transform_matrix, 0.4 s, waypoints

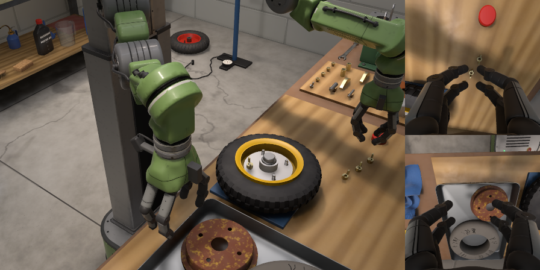R 426 -465 978, 0 1 -100, 1 100 1, 72, tips 19 -44 147, 18 44 147, -18 44 147, -18 -44 147. L 624 63 909, -1 0 -100, 98 19 -1, 14, tips 18 15 147, 18 -15 147, -18 -16 147, -18 15 147. Base. Camera 770 -876 1566, -45 65 -61, 82 57 0
right matrix: -1.000 0.008 0.001 0.426 0.008 1.000 0.008 -0.465 -0.001 0.008 -1.000 0.978; gripper: 0.072; thumb: 0.019 -0.044 0.147; index: 0.018 0.044 0.147; middle: -0.018 0.044 0.147; ring: -0.018 -0.044 0.147
left matrix: -0.190 0.982 -0.009 0.624 0.982 0.190 -0.001 0.063 0.000 -0.009 -1.000 0.909; gripper: 0.014; thumb: 0.018 0.015 0.147; index: 0.018 -0.015 0.147; middle: -0.018 -0.016 0.147; ring: -0.018 0.015 0.147
base: 0.000 0.000 0.000

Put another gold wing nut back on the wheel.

right matrix: -1.000 0.008 0.000 0.425 0.008 1.000 0.008 -0.466 0.000 0.008 -1.000 0.978; thumb: 0.019 -0.043 0.147; ring: -0.018 -0.043 0.147
left matrix: 0.007 1.000 -0.002 0.640 1.000 -0.007 0.006 0.082 0.006 -0.002 -1.000 0.900; thumb: 0.018 0.016 0.146; index: 0.018 -0.016 0.147; middle: -0.018 -0.015 0.147
